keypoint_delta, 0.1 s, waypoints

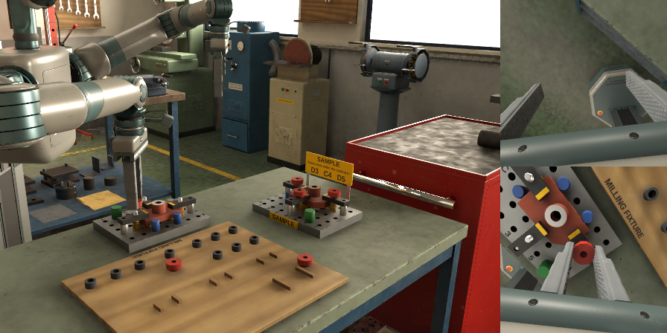R -268 444 1106, 0 100 0, -4 0 -100, 31. L -97 267 1651, 0 100 0, -2 0 -100, 128. Base. Camera 540, 0 31 95, 100 -1 0

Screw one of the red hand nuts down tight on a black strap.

R500507500500500489500500509 L500500501500500499500500499 B499500500
